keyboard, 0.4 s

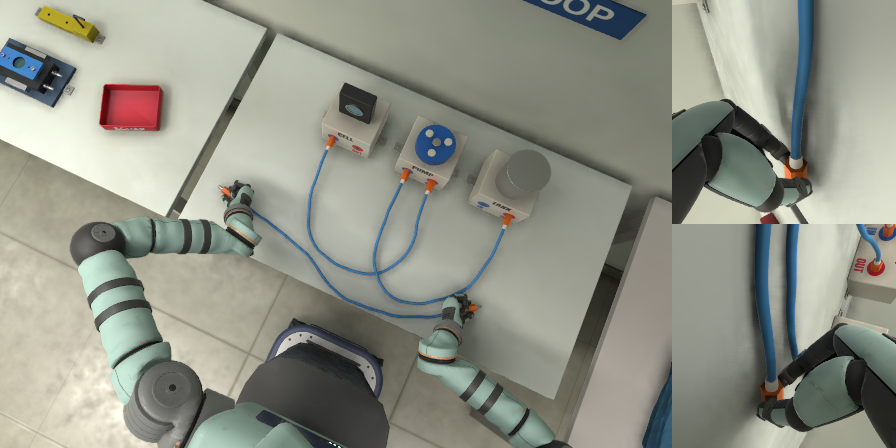R 319 1201 19, 75 66 4, -16 13 98, 5, tips 12 28 105, 12 54 107, 5 36 62. L -262 1202 303, -68 65 35, -55 -13 -82, 6, tips 13 -26 105, 13 -53 106, 6 -36 62. Base. Camera 1214, 0 98 18, 100 0 0

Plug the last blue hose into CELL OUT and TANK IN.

R> x5 thumb 2 20 -9 index 4 -14 -8 middle 0 0 -4 L> x6 thumb 2 -16 -7 index 2 14 -7 middle 0 0 -3
